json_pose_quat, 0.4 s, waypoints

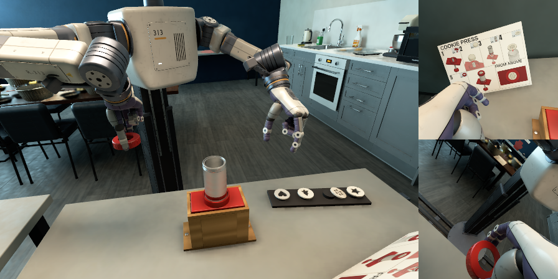R 342 -301 266, 0 0 -100, -90 43 0, 61, tips 15 8 124, 23 84 126, 6 84 125, -10 43 56, -22 41 51. L 611 -9 239, -2 -32 -95, -100 2 1, 42, tips 15 -7 124, 15 -86 126, 6 -43 74, -10 -40 66, -22 -39 59. Base. Camera 874 -459 509, -69 56 -46, 66 75 -6
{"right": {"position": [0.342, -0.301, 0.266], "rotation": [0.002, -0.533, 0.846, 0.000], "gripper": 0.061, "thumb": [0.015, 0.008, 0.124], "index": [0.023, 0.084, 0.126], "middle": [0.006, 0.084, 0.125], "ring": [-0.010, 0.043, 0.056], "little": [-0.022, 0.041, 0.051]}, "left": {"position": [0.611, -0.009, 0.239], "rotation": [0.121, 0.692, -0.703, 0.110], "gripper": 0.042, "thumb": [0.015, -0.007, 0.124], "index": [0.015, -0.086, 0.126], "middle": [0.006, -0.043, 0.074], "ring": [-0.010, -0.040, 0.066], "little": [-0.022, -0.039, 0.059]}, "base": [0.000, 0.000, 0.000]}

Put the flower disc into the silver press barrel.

{"right": {"position": [0.342, -0.301, 0.267], "gripper": 0.046, "thumb": [0.016, 0.029, 0.122], "index": [0.022, 0.075, 0.125], "middle": [0.007, 0.073, 0.123], "little": [-0.021, 0.041, 0.052]}, "left": {"position": [0.652, 0.067, 0.201], "rotation": [0.066, 0.603, -0.794, 0.047], "thumb": [0.015, -0.008, 0.125], "index": [0.015, -0.086, 0.125], "little": [-0.021, -0.039, 0.059]}}
